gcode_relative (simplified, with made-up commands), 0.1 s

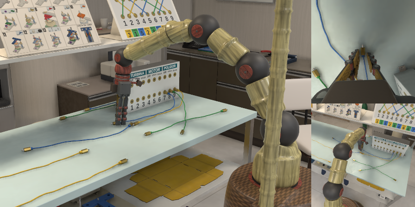R 741 71 842, 4 9 -99, 92 -40 0, 24. Base. Camera -499 1280 1467, 62 -73 -30, -76 -65 0

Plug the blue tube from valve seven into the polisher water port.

G91 G1 X0.0 Y0.0 Z0.0 A0.0 B0.0 C0.0 S0.0
